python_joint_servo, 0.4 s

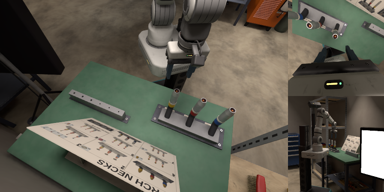R joints -75 7 118 0 55 0, 163 397 253, 0 -1 -100, 97 -25 0, 63. Torso joints 515. Base. Camera 384 658 609, -18 -51 -84, -95 32 1
arm.servo_j([-1.317, 0.124, 2.058, -0.001, 0.965, -0.002])
arm.gripper.move(0.063)
torso.move(0.515)
base.move(0.000, 0.000, 0.000)

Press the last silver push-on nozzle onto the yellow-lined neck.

arm.servo_j([-1.316, -0.068, 2.158, -0.001, 1.058, -0.002])
arm.gripper.move(0.070)
